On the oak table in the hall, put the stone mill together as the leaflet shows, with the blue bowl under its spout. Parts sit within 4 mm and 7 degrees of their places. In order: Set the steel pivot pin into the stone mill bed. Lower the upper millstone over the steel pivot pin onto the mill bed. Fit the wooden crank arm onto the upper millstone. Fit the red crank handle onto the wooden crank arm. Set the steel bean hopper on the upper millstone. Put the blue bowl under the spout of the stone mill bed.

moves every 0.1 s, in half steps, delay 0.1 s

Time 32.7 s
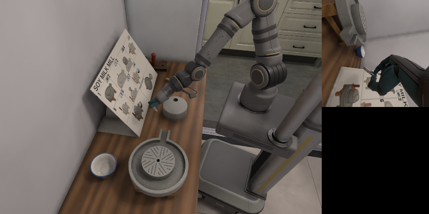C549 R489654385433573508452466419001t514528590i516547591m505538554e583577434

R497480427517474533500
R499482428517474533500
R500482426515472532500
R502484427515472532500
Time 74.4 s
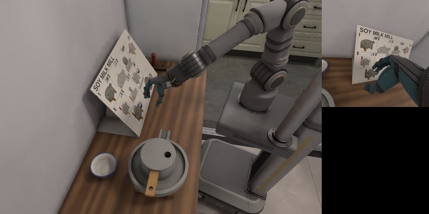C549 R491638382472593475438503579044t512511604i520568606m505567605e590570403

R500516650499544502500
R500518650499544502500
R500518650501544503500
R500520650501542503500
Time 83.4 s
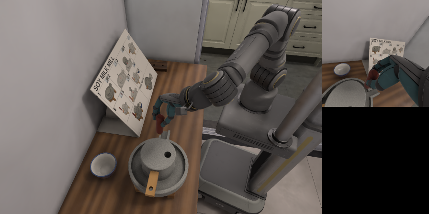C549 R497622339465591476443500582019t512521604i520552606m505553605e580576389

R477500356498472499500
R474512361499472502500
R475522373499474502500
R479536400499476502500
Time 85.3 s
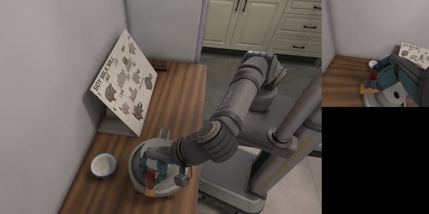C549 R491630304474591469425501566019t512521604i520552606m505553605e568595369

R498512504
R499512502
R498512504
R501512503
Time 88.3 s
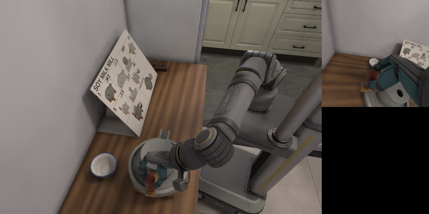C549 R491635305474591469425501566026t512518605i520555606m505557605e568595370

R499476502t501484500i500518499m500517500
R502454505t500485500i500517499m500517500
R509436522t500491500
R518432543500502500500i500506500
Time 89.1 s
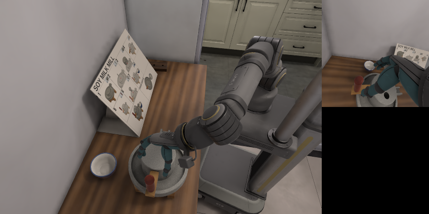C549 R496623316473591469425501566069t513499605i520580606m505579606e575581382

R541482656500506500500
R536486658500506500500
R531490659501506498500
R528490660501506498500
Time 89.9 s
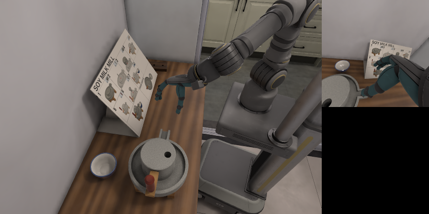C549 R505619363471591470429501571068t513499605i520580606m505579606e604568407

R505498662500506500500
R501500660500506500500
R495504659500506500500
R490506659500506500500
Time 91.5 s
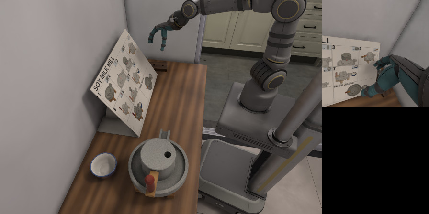C549 R493628455467590472438502579068t513499605i520580606m505579606e594569412

R441566634501506503500
R440580626501506503500
R441594616499506502500e390576565
R443606603e404582570
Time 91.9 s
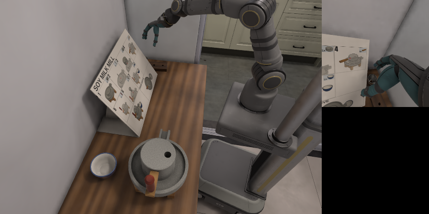C549 R483639479466590474441500581068t513499605i520580606m505579606e569579419

R451618583499504502500
R460624565498504504500
R472614542498506504500
R484594523
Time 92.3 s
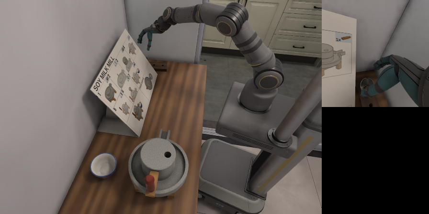C549 R477654491465590475442500582068t513499605i520580606m505579606e559588427

R493562510
hold
hold
hold
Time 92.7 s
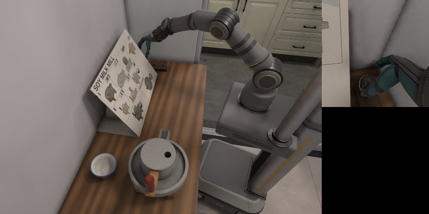C549 R475665494464590475444500583068t513499605i520580606m505579606e556594431

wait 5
R498500499
hold
hold
hold
R503516499
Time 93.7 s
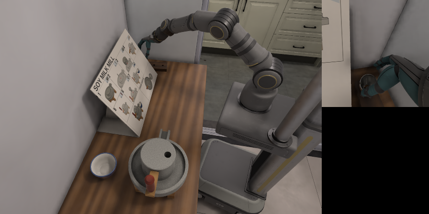C549 R474666494463590475444500583068t513499605i520580606m505579606e556594431

R503532499
R503544499
R500544500
R500540500
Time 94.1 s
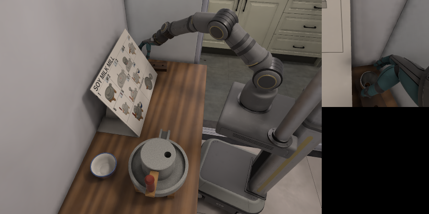C549 R474671493463590475444500583068t513499605i520580606m505579606e556595433

R500534500
R502522501
R500512500
hold
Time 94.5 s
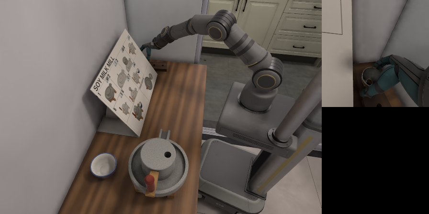C549 R474676493463590475444500583068t513499605i520580606m505579606e555597435

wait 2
Rt500502500i500498500m500498500
Rt500504500i500496500m500496500
Ri500496500m500496500
Rt500504500i500496500m500495500
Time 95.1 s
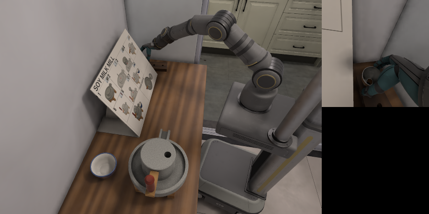C549 R474676493463590475444500583063t513501605i520577606m505577606e555597435

Rt500503500i500496500m500495500
Rt500503500i500496500m500495500
Rt500503500i500496500m500495500
Rt500503500i500496500m500495500
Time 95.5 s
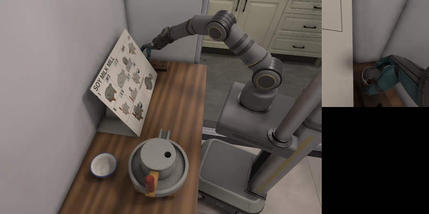C549 R474676493463590475444500583055t513505605i520573605m505572606e555597435

Rt500503500i500496500m500495500
Rt500503500i500495500m500500499
Rt500499500i500495500
Ri500500499m500499500
Rt500504500i500499500m500496500
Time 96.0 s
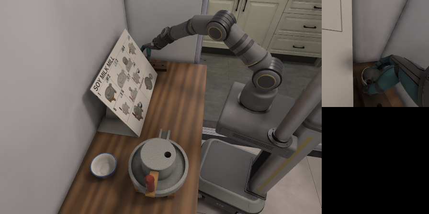C549 R474676493463590475444500583051t513506605i520568606m505570605e555597435

Rt500508500i500498500m500495500
R502496501
R502480501i500497500
R502458501
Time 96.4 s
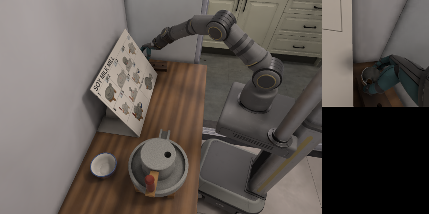C549 R474676493463590475444500583049t513507605i520568605m505568605e556597435

R503430499m500496499
R508408497t501507500
R522388493
R538376483e539438450
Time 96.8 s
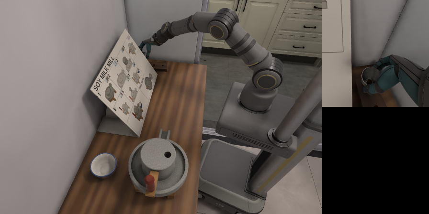C549 R475668493463590475444500583049t513507605i520568605m505568605e557594432

R557378464
R569388441
R576408418
R579424399
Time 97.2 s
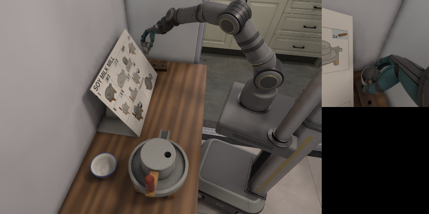C549 R483648488463590476444500583049t513507605i520568605m505568605e568580421

R576442386500496500500
R573452375499492497500
R566462370499486497500
R560470365499482497500
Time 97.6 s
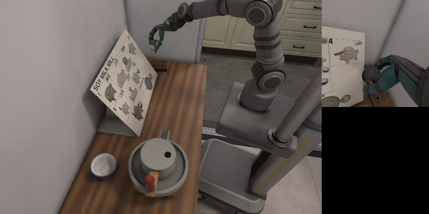C549 R493639473463590476443499583049t513507605i520568605m505568605e582572414

R555474362498478499500
R550476359500476500500
R546476357500476500500
R542478355500476500500
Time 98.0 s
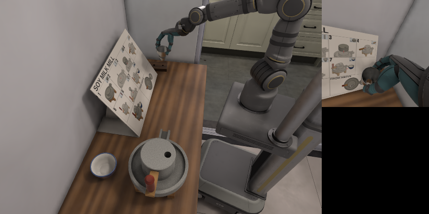C549 R503634449467590471435500576049t513507605i520568605m505568605e608568415

R541480355500476500500
R536482355500476500500
R533484353500476500500
R529486351501476498500
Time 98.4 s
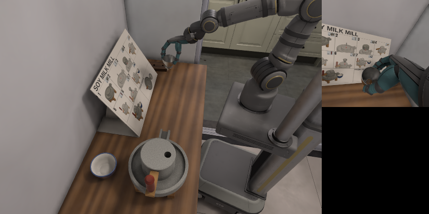C549 R509631427470590467426500567049t513507605i520568605m505568605e620570414

R526486352501476498500
R522488352500476500500
R518488350498476499500
R516490351498476499500
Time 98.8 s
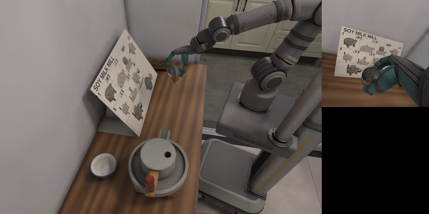C549 R513629404474590465418499558049t513507605i520568605m505568605e625571412

R512490349498476499500
R509492350498476499500
R503492349498476499500e463490493
R499494349498476499500e452488489
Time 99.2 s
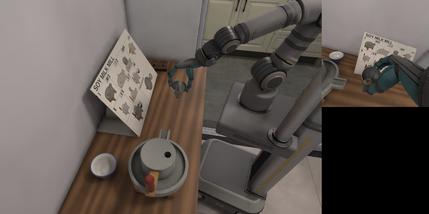C549 R515628383479590462413500549049t513507605i520568605m505568605e624571410

R494496349498476499500e438486484
R489496351498476499500
R482498351497476501500
R472500353497476501500
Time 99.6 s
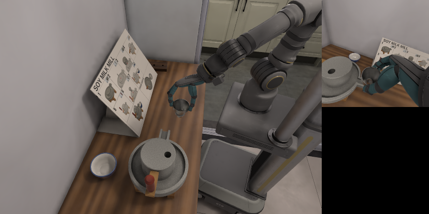C549 R515627360484590460407500537049t513507605i520568605m505568605e615569408

R461506361497476501500
R452512374499478502500
R450522405499482502500
R456528437500486500500
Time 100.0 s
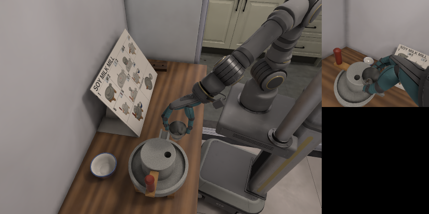C549 R510628338489590458403500525049t513507605i520568605m505568605e599568404

R469524468
R481514488498494499500
hold
hold
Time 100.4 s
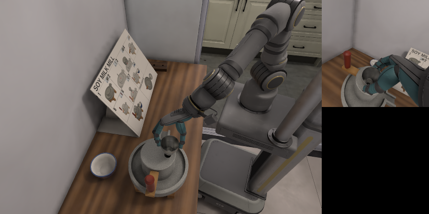C549 R504632330492590458402500520049t513507605i520568605m505568605e588570401

R499498502499500502500
hold
R501498503
hold
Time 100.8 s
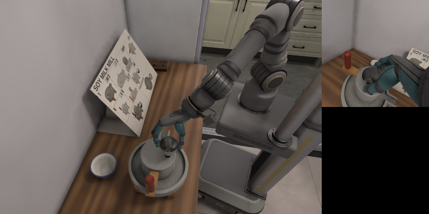C549 R504632329492590457402500519049t513507605i520568605m505568605e588570401

R500500504
R499502506498500499500
R496504507
R496506507496500498500
R497510505
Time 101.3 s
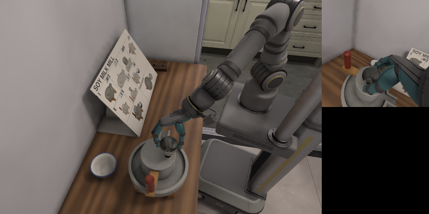C549 R504632330492590457402500519049t513507605i520568605m505568605e588570401

R499512506i499497500
R500512504
R500512504
R499512502
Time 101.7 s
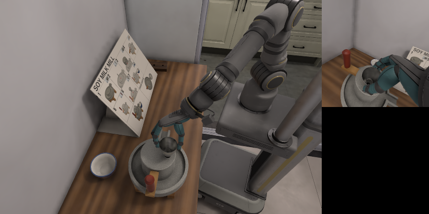C549 R504634330492589456402501519049t513507605i520568606m505568605e588570401

R499512502
R499514502
R501514503
R501514503
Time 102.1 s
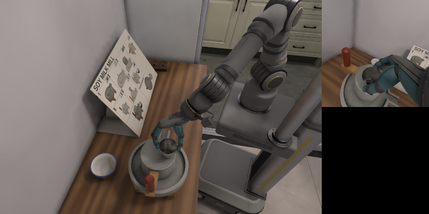C549 R504636330492589456402501519049t513507605i520568606m505568605e587571401

hold
hold
hold
hold
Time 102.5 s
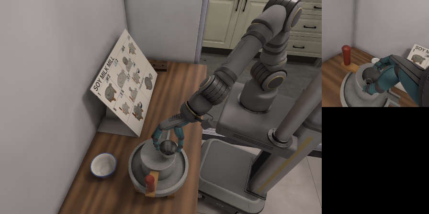C549 R504638330492589456402501519049t513507605i520568606m505568605e586571401

hold
hold
hold
R500498504
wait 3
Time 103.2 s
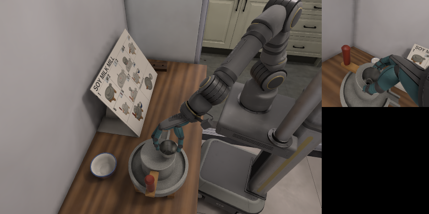C549 R504638330492589456402501519049t513507605i520568606m505568605e587571401

Rt500507500
Rt500502500i500504499m501499499
Rt499489499i500519496m500509499
Rt502472493i499530492m500526495
Rt500465486i498536486m498535490
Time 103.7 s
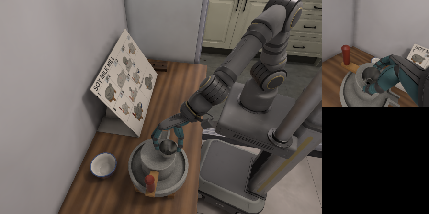C549 R504638330492589456402501519053t513505605i520573605m506570605e587571401

Rt499474487m498532488
Rt498485489i499515491
Rt499492493m499509494
Rm500504497
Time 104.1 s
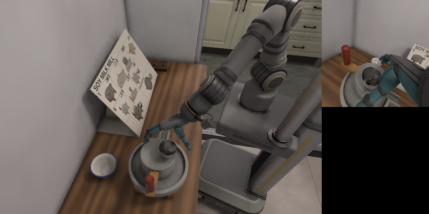C549 R504638330492589456402501519081t512471592i518609591m504607593e587571401

R498496504t501502502i500496503m500497503
R498474504t500505504i500494505
R492450503500498500500i500494505m500495504
R465438507500496500500t500503503i500495504m500496503
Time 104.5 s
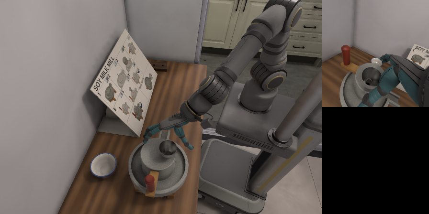C549 R504637330492589456402501519081t513471592i518607593m503607594e587571401

R432440510500492500500i500497502
R393464515500490500500t500501501
R371490515500488500500t500501501
R361516517500486500500t500501500i500497501m500498501
